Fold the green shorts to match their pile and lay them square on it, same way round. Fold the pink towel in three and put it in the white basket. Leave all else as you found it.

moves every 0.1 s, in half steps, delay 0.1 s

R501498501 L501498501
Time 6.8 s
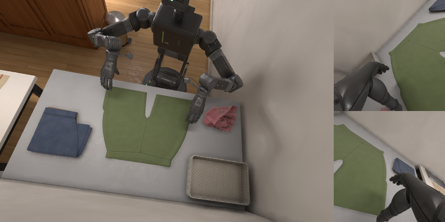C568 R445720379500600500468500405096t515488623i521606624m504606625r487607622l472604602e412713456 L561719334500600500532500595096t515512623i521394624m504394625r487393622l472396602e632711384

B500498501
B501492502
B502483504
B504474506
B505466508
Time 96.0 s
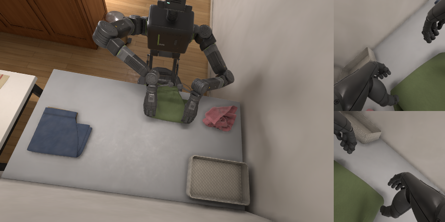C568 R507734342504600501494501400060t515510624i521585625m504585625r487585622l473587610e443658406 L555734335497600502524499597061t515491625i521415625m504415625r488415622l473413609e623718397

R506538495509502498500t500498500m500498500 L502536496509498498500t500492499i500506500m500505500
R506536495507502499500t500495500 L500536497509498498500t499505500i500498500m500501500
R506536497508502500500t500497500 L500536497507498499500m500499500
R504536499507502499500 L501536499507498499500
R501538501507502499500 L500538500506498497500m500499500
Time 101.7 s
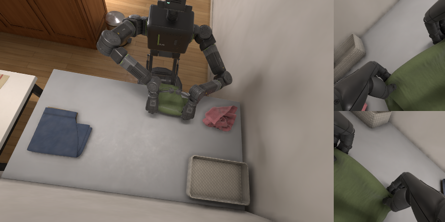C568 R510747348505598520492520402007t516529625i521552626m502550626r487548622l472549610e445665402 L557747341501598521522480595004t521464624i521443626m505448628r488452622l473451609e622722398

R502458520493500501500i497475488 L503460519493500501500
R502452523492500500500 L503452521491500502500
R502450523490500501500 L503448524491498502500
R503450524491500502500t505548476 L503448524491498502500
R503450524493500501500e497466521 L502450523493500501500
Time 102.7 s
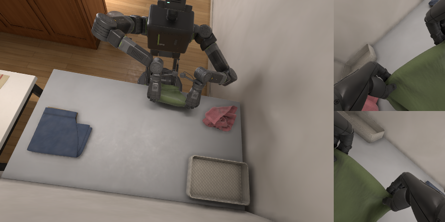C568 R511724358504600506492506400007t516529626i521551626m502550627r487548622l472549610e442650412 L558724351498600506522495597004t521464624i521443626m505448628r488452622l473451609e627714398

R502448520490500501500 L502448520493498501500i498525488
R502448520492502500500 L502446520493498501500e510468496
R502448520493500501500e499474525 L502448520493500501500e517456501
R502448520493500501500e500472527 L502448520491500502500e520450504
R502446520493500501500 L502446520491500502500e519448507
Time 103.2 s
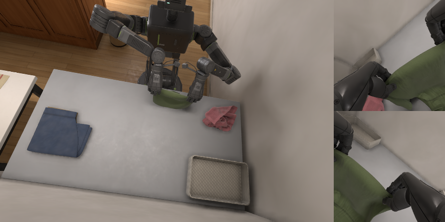C568 R512711362504600498492499400007t516529626i521551626m502550627r487548622l472549610e441643418 L559711355497600499522502598004t522464624i522443626m505447628r488452622l473451609e630705398

R502448520493500501500 L503448521494500503500e512456505
R502448520493500501500 L503446519494500503500e508464503
R500448518492500500500 L502448517493500501500e504466502
R500448518492500500500 L502448517491500502500e508460506
R500448518493500501500 L502448520491500502500e507458507
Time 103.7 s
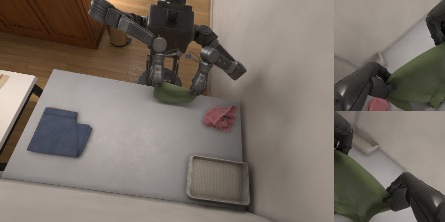C568 R512700366503600492492493401006t516529626i521550626m502550627r487548622l472549610e440639423 L560700359495600493522507597004t522464624i522443626m505447628r488452622l473451609e632697399

R503448519493502501500 L502446520493500501500e507458507
R502450517493502501500 L502452517493500501500e508462509
R501462513493500501500e497496508 L501462513e508466509
R500474508e493504501 L500476508496498501500e507478507
L498486504
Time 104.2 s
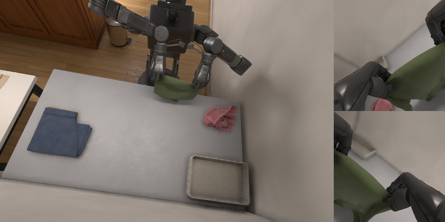C568 R513689369502599486491487401006t516529626i521551626m502550627r487548622l472549610e440635429 L560689362494599488522513597004t522464624i522443626m505447628r488452622l473451609e634687401

hold
hold
L500496503
hold
hold
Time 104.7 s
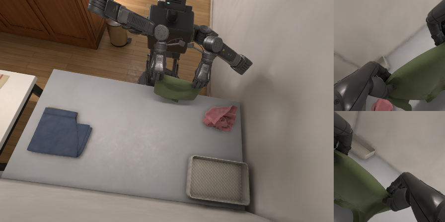C568 R513688369502599486492487401006t516529626i521551626m502550627r487548622l472549610e439635428 L560688362494599487521514597004t522464624i522443626m505447628r488452622l473451609e634686402

R497498503
hold
hold
hold
hold
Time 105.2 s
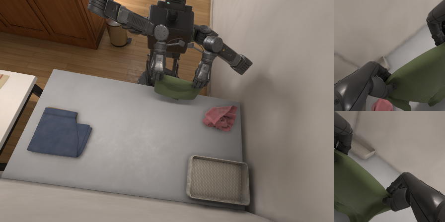C568 R513688369502599486492487401006t516529626i521551626m502550627r487548622l472549610e439635428 L560688362494599487521514597004t522464624i522443626m505447628r488452622l473451609e634686402

hold
hold
hold
hold
hold
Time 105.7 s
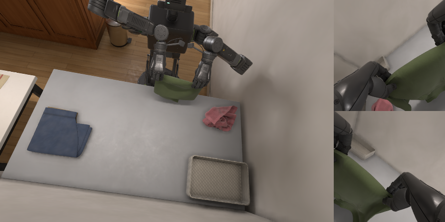C568 R513688369502599486492487401006t516529626i521551626m502550627r487548622l472549610e439635428 L560688362494599487521514597004t522464624i522443626m505447628r488452622l473451609e634686402

hold
hold
hold
hold
hold
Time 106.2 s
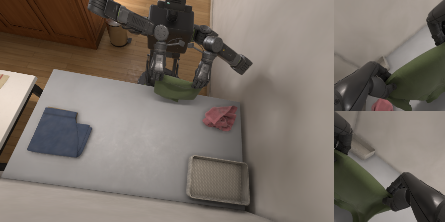C568 R513688369502599486492487401006t516529626i521551626m502550627r487548622l472549610e439635428 L560688362494599487521514597004t522464624i522443626m505447628r488452622l473451609e634686402

hold
hold
hold
hold
hold
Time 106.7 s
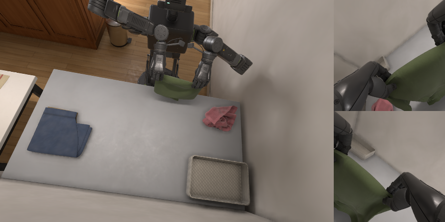C568 R513688369502599486492487401006t516529626i521551626m502550627r487548622l472549610e439635428 L560688362494599487521514597004t522464624i522443626m505447628r488452622l473451609e634686402

hold
hold
hold
hold
hold
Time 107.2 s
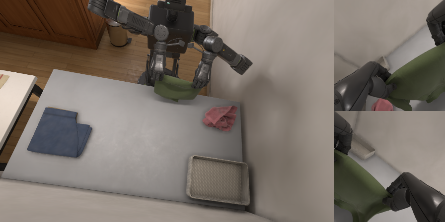C568 R513688369502599486492487401006t516529626i521551626m502550627r487548622l472549610e439635428 L560688362494599487521514597004t522464624i522443626m505447628r488452622l473451609e634686402

hold
hold
hold
hold
hold
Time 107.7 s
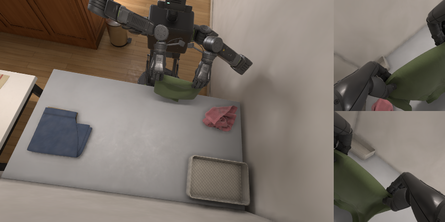C568 R513688369502599486492487401006t516529626i521551626m502550627r487548622l472549610e439635428 L560688362494599487521514597004t522464624i522443626m505447628r488452622l473451609e634686402

hold
R488496505 L490496507
R480494507497498500500 L481494512499498501500
R467494511497494500500 L466494519497494500500e481476490
R458494513497492500500 L460492525497492500500e478460493
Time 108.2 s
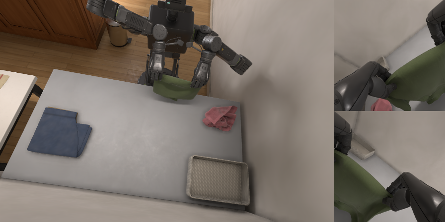C568 R511688370502599485493486401006t517529626i521551626m502550627r487548622l472549610e437636429 L558688363493599487520514597004t522464624i522443626m505447628r488452622l473451609e633685401

R455494513496492498500e445528514 L455492527497492500500e476452494
R454494512496492498500e442540507 L455494527497492500500e473452494
R454492512497492500500e443540511 L455492527497490500500e469448495
R454492512497492500500e451532520 L456492526497490500500e469448498
R458494513497492500500e455526527 L459492526496492501500e469448501
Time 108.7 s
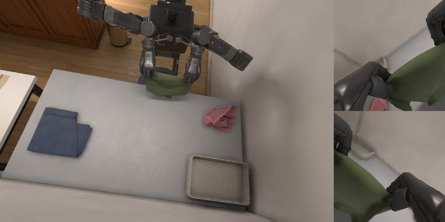C568 R499687372504599483499483401006t517529626i521551626m502550627r487548622l472549610e424643433 L547687369495599484512517598004t522464624i522443626m505447628r488452622l473451609e627674399

R458492513496490501500 L457492527496492501500e464446502
R458494513497492500500 L457494527499492501500e464446505
R455492513497492500500 L457494527499492501500e458444508
R455494513497492500500 L459494526497492500500e458444510
R458492510496492501500 L460492525496492501500e458446513
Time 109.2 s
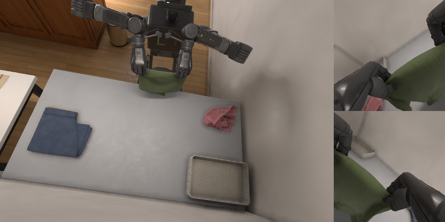C568 R488686375506598481507481402006t517529626i521551626m502550627r487548622l472549610e413650440 L536686375496598481505519598004t522464624i522443626m505447628r488452622l473451609e618660400

R467494511497494500500 L466494522497492500500e461460508
R477494507499494501500 L476494516499494501500
R490494504 L490494509
hold
hold
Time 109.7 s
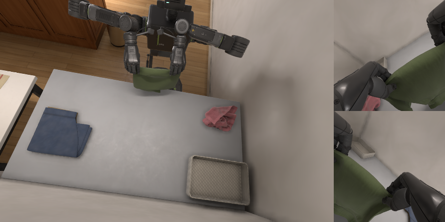C568 R482685376506598480512479403006t518529626i522551626m503550627r487548622l472549610e406656445 L529685379496598479501521598004t522464624i522443626m505447628r488452622l473451609e609652401

R503496503
hold
hold
L501498501
R504496502 L504498502
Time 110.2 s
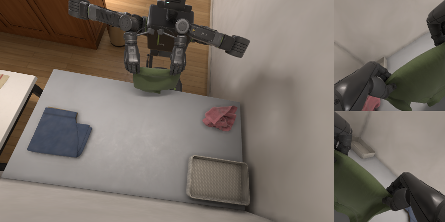C568 R482685376506598480512479403006t518529626i522551626m503550627r487548622l472549610e406656445 L529685379496598479501521598004t522464624i522443626m505447628r488452622l473451609e609652401

hold
hold
hold
hold
hold
